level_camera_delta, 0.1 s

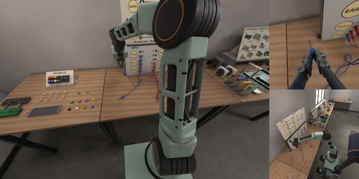R -108 391 628, -9 89 45, 97 -2 24, 13. Base. Head -7 47. Camera 593, 0 73 68, 100 0 0

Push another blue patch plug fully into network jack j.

R538468478498502500487 E500500
